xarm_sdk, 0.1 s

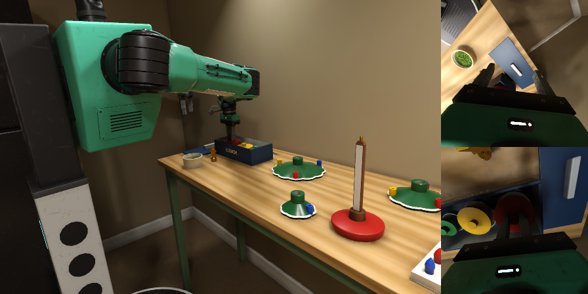R 646 159 79, 0 0 -100, 14 99 0, 20. L 536 358 220, 0 0 -100, 79 62 0, 87. Base. Camera -184 -828 393, 59 77 -27, 78 -63 -9
right.set_servo_cartesian([646.1, 159.4, 78.8, 179.8, 0.2, 172.2])
right.set_gripper_position(157)
left.set_servo_cartesian([536.3, 357.6, 220.2, 179.9, -0.2, 128.1])
left.set_gripper_position(669)
base.move(0.0, 0.0, 0.0)

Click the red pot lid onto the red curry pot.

right.set_servo_cartesian([645.3, 159.5, 83.5, 179.8, 0.3, 172.2])
right.set_gripper_position(0)
left.set_servo_cartesian([535.1, 357.5, 220.6, 179.9, -0.2, 128.1])
base.move(-0.2, 0.0, 0.0)
